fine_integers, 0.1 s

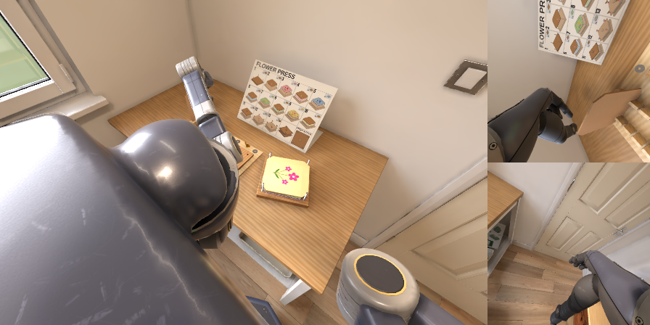R 421 -256 1054, 0 0 -100, 100 0 0, 96, tips 15 -12 123, 21 106 124, 4 106 125, -13 107 122, -28 104 102. L 334 847 1026, -22 63 -75, -96 -28 6, 5, tips 15 -33 124, 16 -61 126, 6 -44 74, -10 -40 66, -21 -39 59. Base. Head 58 50. Camera 74 68 1506, 34 54 -77, 85 -53 0
42057,-25566,105418,-22203,-22213,36,9600,1494,-1202,12307,2112,10564,12425,394,10632,12533,-1255,10667,12163,-2815,10435,10223,33353,84658,102640,-20776,15997,8404,455,1450,-3289,12447,1570,-6100,12587,614,-4388,7434,-1004,-3983,6556,-2106,-3908,5949,0,0,0,10097,8731

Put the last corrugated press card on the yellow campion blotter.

42070,-25602,105405,-22206,-22212,18,9600,1492,-1200,12307,2112,10562,12425,393,10631,12533,-1256,10666,12164,-2816,10434,10224,32771,86276,101672,-21371,15267,7865,470,1446,-3293,12401,1563,-6092,12586,607,-4389,7445,-1009,-3987,6572,-2158,-3906,5980,3,-1,-1,10097,8731
